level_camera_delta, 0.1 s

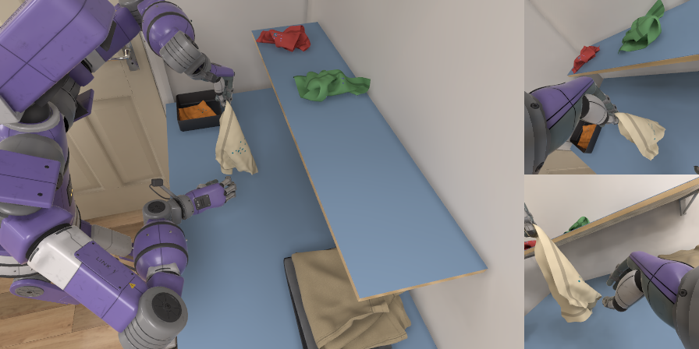R -141 764 624, 20 51 84, 97 -24 -8, 23, tips 15 28 124, 21 66 125, 4 66 126, -13 66 122. L -121 590 773, 0 100 0, -57 0 -82, 0, tips 15 -41 126, 23 -51 126, 4 -49 126, -13 -47 122. Base. Camera 1700, -2 76 65, 100 3 0

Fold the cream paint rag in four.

R495499509500501499500t500500500i499501500 Lt501480493i497511495m500506497r500500500 B500500500
